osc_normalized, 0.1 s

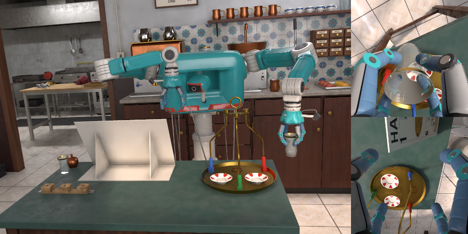R 360 -160 320, -2 0 -100, -58 81 1, 104, tips 0 -59 123, 58 0 124, 0 59 123, -59 0 123. L 555 281 177, 1 -2 -100, 99 17 1, 31, tips 0 21 123, 23 0 123, 0 -24 123, -23 0 123. Base. Camera 1763 -182 575, -98 2 -22, 3 100 -7

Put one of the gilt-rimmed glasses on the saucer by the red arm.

[0.000, 0.000, 0.000, 0.000, 0.000, 0.000, -0.65, 0.000, 0.000, 0.000, 0.000, 0.000, 0.000, 0.000, 0.000, 0.000, 0.000, 0.000, 0.000, -0.046, -0.114, -0.060, 0.000, -0.001, -0.016, 0.74, 0.000, 0.000, 0.000, 0.000, 0.000, 0.000, 0.000, 0.000, 0.000, 0.000, 0.000, 0.000, 0.004, 0.001, -0.004]
